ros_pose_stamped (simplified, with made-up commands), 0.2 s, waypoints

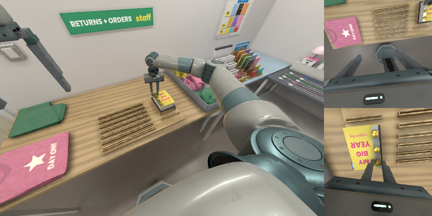R 703 -278 919, 0 0 -100, 25 97 0, 30. L 461 154 1279, 0 0 -100, 0 -100 0, 128. Base. Camera 126 -37 1463, 59 -31 -75, -46 -89 0
right_pose: {position: {x: 0.7028, y: -0.2780, z: 0.9193}, orientation: {x: -0.127, y: -0.992, z: 0.000, w: 0.001}}
right_gripper: {position: 0.0299}
left_pose: {position: {x: 0.4614, y: 0.1544, z: 1.2793}, orientation: {x: -1.000, y: 0.000, z: 0.001, w: 0.001}}
left_gripper: {position: 0.1280}
base: {forward: 0.0000, left: 0.0000, turn_left: 0.000}

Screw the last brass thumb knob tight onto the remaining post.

right_pose: {position: {x: 0.7034, y: -0.2776, z: 0.9190}, orientation: {x: 0.160, y: -0.987, z: 0.000, w: 0.001}}
right_gripper: {position: 0.0159}
left_pose: {position: {x: 0.4621, y: 0.1552, z: 1.2789}, orientation: {x: -1.000, y: 0.000, z: 0.001, w: 0.001}}
